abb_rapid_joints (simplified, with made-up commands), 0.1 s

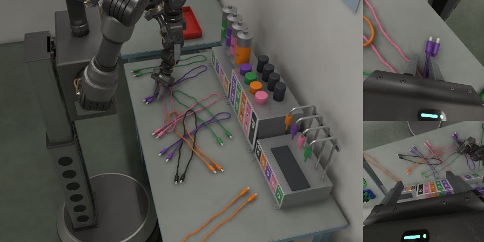R joints 163 11 -125 115 -40 57 -163, 374 -98 507, 0 0 -100, 0 100 0, 110. L joints 82 35 -122 109 -49 12 -166, 342 196 24, -42 -29 -86, -56 83 0, 27. Torso joints 786. Base. Camera 115 -1380 1420, 16 69 -70, 97 -22 -1
T_ROB_R: MoveAbsJ [162.9,11.4,-125.3,115.0,-40.4,57.4,-162.8], v10, fine, tool0;
T_ROB_R: g_MoveTo 110.0;
T_ROB_L: MoveAbsJ [81.7,35.4,-121.9,108.6,-49.3,11.9,-166.4], v10, fine, tool0;
T_ROB_L: g_MoveTo 27.4;
Set_torso [786.4];
Set_base [0.0,0.0,0.0];

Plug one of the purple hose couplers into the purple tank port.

T_ROB_L: MoveAbsJ [80.8,35.1,-122.0,108.3,-48.8,11.0,-166.6], v50, fine, tool0;
